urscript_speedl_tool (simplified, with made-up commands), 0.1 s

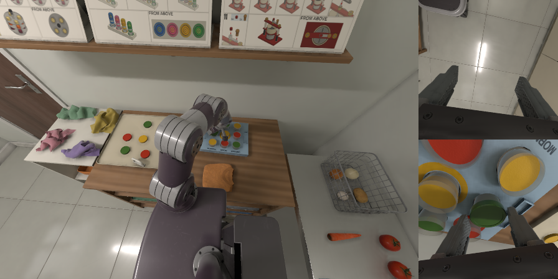R 31 770 560, -20 93 32, -84 1 -54, 62. L -412 650 -474, 0 100 0, -7 0 -100, 94. Base. Head -86 57. Camera 842, 0 84 54, 100 0 0

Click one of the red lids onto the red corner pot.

right: speedl(in_tool([-0.042, 0.020, -0.051, 0.00, 0.00, 0.00]), a=5)
right: rq_move(63)
left: speedl(in_tool([0.000, 0.000, 0.000, 0.00, 0.00, 0.00]), a=5)
left: rq_move(0)
set_base([0.000, 0.000, 0.00])
set_head([0.00, 0.00])
